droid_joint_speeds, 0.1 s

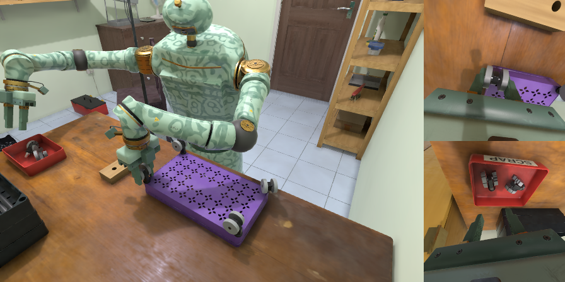R joints 105 73 -69 93 -122 89 -18, 648 -451 129, 48 9 -88, -19 98 0, 49. L joints 99 15 -66 85 125 -136 17, 608 58 64, 1 -2 -100, -99 14 -1, 36. Torso joints 98. Base. Camera 983 458 549, -74 -35 -57, -43 90 0

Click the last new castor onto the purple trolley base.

[0.00, 0.00, 0.00, 0.00, 0.00, 0.00, 0.00, 0.55, -0.07, 0.00, 0.02, -0.01, -0.08, 0.02, -0.05, 1.00, 0.001, 0.000, 0.000, 0.00]
